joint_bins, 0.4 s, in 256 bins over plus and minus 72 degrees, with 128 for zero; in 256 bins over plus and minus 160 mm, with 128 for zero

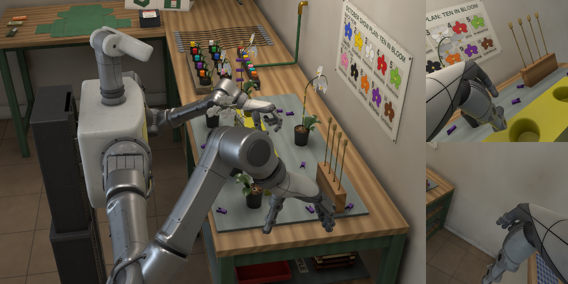R joints -4 87 53 122 95 -101 29, 414 -533 418, 0 0 -100, 100 0 0, 104, tips 9 -10 133, 25 112 135, 7 113 135, -11 113 131. L joints 7 41 -5 131 43 -58 22, 586 267 123, 34 -37 -86, -86 25 -45, 11, tips 16 -29 121, 19 -66 122, 7 -46 79, -11 -43 70. Torso joints 697. Base. Camera 125 -1339 1163, 12 83 -54, 99 -16 -2

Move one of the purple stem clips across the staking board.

128 128 128 128 128 128 128 255 128 128 128 128 128 128 128 128 128 128 128 128 160 126 115 85 168 115 122 32 128 129 129 127 123 130 128 127 129 128 128 129 129 128 128 128
